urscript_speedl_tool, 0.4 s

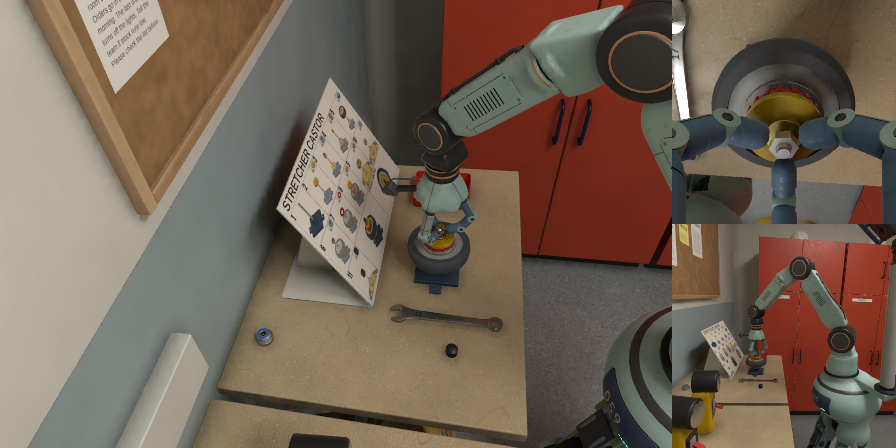R 119 773 715, 0 100 0, 59 0 81, 24, tips 0 -20 132, 17 10 133, -17 10 132. Base. Camera 886, -8 71 70, 99 11 0

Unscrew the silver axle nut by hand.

speedl(in_tool([0.000, 0.000, 0.000, 0.00, 0.00, 1.94]), a=5)
rq_move(230)
set_thumb([0.000, 0.011, 0.001])
set_index([-0.011, -0.008, 0.000])
set_middle([0.009, -0.004, 0.000])
set_base([0.000, 0.000, 0.000])
